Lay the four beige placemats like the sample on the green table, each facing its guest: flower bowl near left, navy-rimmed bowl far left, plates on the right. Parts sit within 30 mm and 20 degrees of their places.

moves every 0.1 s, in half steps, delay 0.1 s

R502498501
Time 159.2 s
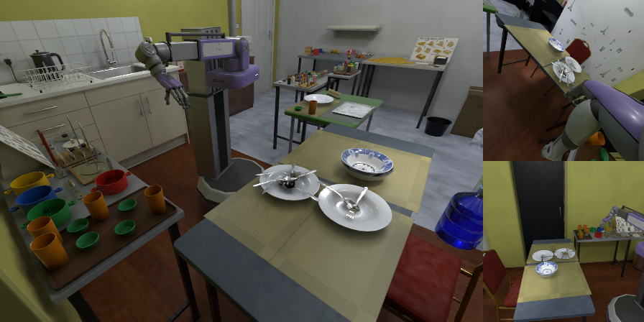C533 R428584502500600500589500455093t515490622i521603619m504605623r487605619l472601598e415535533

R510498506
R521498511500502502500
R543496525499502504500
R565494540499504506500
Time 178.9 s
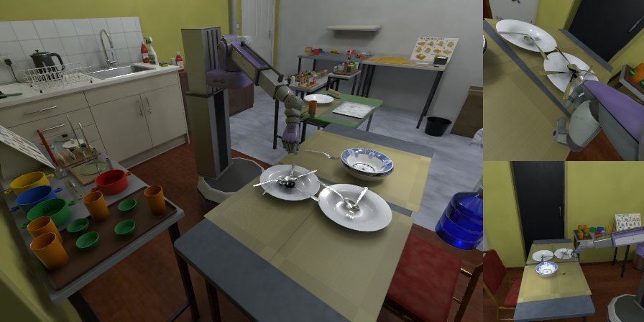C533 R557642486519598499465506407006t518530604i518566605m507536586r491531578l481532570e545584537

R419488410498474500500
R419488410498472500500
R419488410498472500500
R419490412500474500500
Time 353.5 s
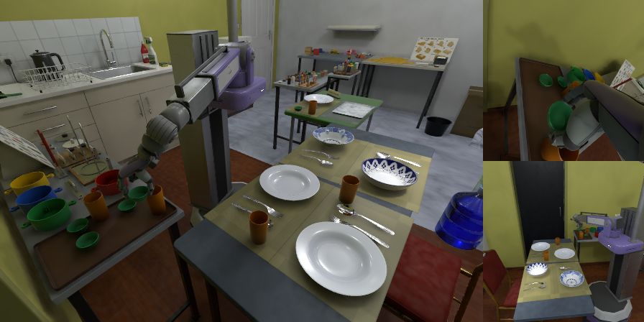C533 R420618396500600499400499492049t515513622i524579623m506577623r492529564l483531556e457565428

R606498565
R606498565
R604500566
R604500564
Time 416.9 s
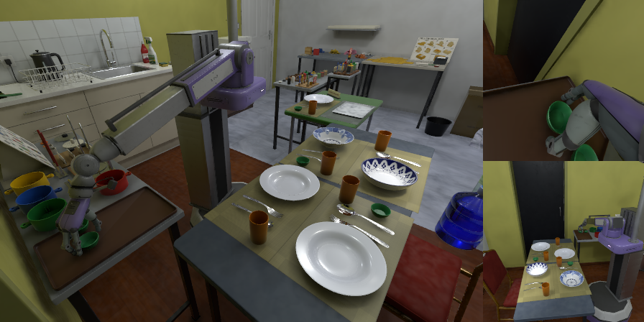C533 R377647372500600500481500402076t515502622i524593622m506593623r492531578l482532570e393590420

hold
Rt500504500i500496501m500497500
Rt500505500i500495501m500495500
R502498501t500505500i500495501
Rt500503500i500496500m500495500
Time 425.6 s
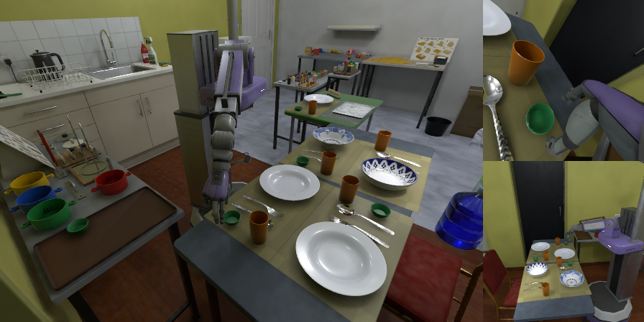C533 R478640395500600500481500402075t515502622i524592622m507593623r491531579l482532570e483582447

R382490489
R382490489
R381492491
R379492492
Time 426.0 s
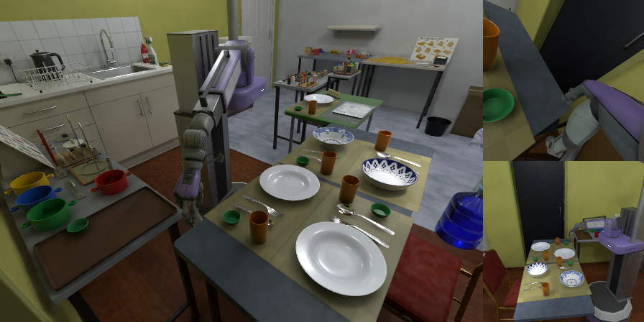C533 R452638393501600500481500402076t515502622i524592622m507593623r491531579l482532570e460580445

R381492491
R380492489
R381492491
R381492491
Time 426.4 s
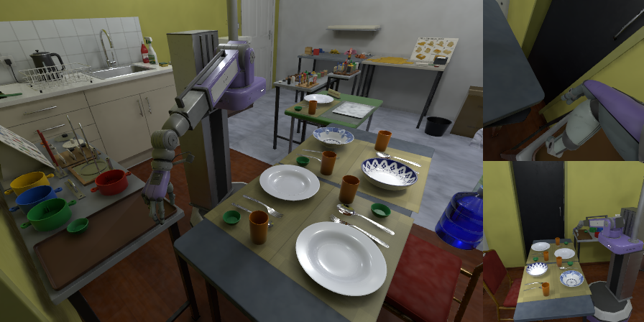C533 R428637392501600500481500402076t515502622i524592622m507593623r491531579l482532570e440580442

R381490491
R383490491
R383490491
R383492491
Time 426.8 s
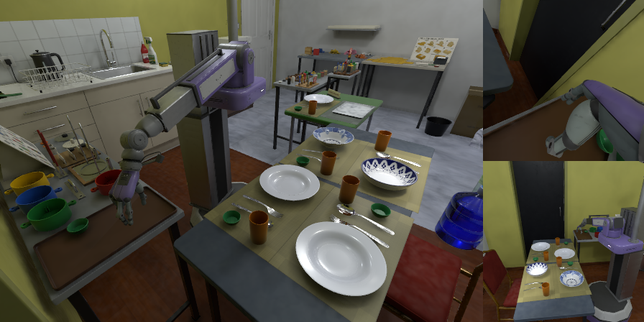C533 R404635390501600500481500402076t515502622i524592622m507593623r491531579l482532570e419579439

R383492491
R380492489
R383490491
R383490491
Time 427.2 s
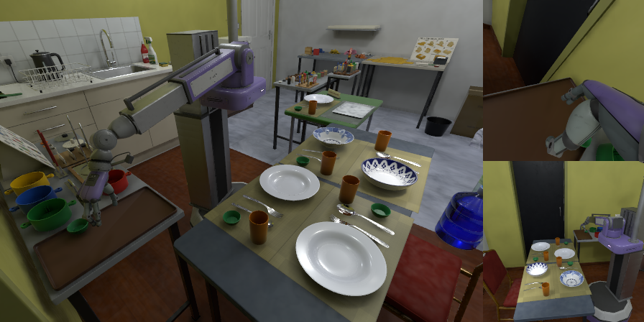C533 R381634388501600500481500402076t515502622i524592622m507593623r491531579l482532570e397578436

R393492493
R408492493
R439494496
R462494497
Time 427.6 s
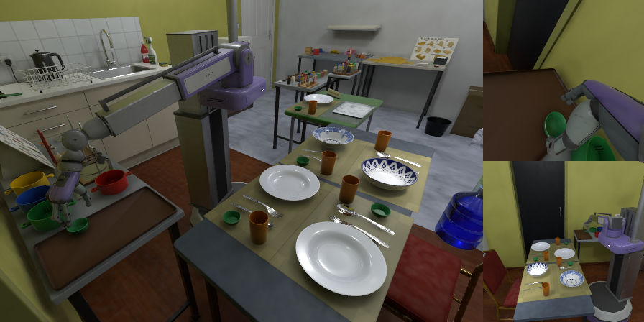C533 R362633387501600500481500402076t515502622i524592622m507593623r491531579l482532570e380578433

R484496500
R494496499
hold
hold
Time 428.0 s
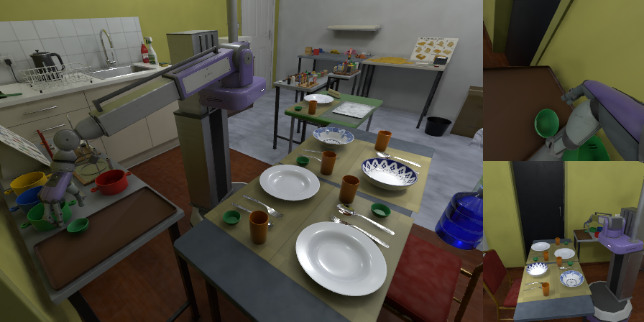C533 R359633387500600500481500402076t515502622i524592622m507593623r491531579l482532570e378577433

R502498501
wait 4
R504496501
hold
hold
hold
R502506501
R504516501
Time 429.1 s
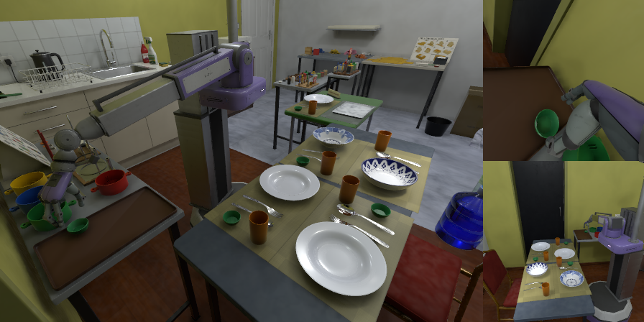C533 R360633387500600500481500402076t515502622i524592622m507593623r491531579l482532570e378577433

R505534503
R505546503
R505554503
R504548501
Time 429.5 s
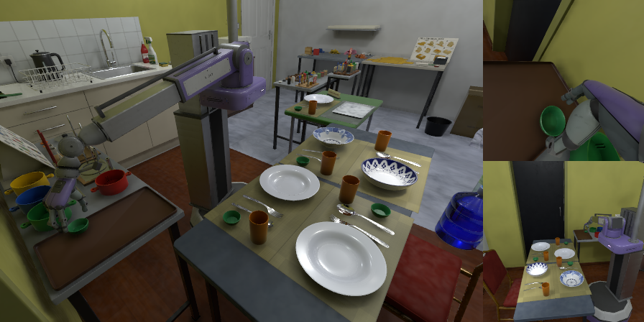C533 R360642387500600500481500402076t515502622i524592622m507593623r491531579l482532570e379585433

R504534501
R502520501
R502508501
hold
